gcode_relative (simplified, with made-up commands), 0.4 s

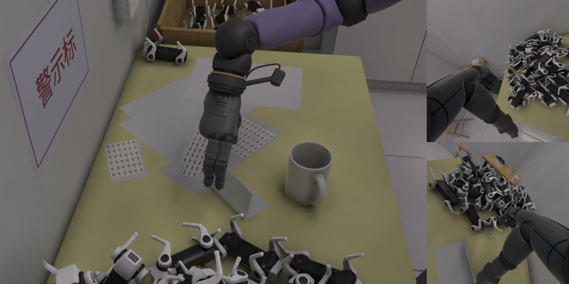R 468 -419 126, 3 2 -100, 84 54 3, 83, tips 17 -18 100, 26 99 102, 7 99 102. L 477 -7 341, 0 0 -100, -100 0 0, 83, tips 17 11 104, 26 -92 107, 7 -92 107. Camera 914 69 716, -50 -58 -64, -77 64 2

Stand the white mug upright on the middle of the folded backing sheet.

T1 G91 G1 X-24.0 Y9.3 Z9.9 A0.4 B-0.1 C15.6 S82.6
T1 M100 (thumb) -0.7 0.5 0.5
